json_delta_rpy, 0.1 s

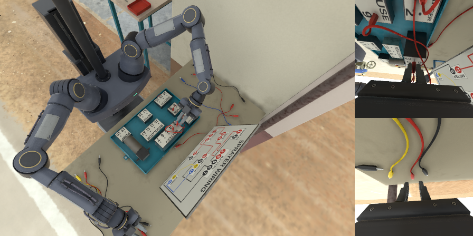R 734 -397 41, 72 3 -69, -4 100 0, 26. L 516 73 129, -2 -74 -67, 100 0 -3, 10. Base. Camera 689 -186 946, -22 31 -93, 73 68 5

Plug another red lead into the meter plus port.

{"right": {"position": {"x": 0.5, "y": 0.4, "z": -1.3}}, "left": {"grip": 0.00}}
